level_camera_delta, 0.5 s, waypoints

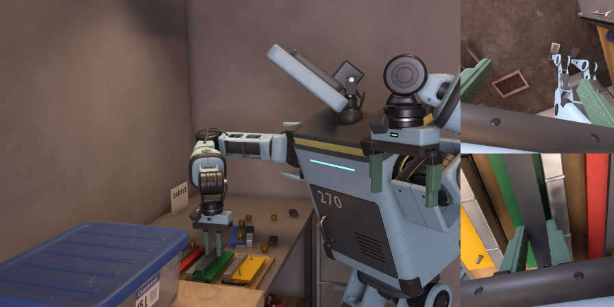R -67 527 1321, 0 100 0, -95 0 33, 25. L 301 224 810, 1 100 0, -50 1 87, 110. Base. Camera 589, -1 17 98, 100 3 0

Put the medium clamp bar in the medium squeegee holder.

R500510500500500500476 B500500500
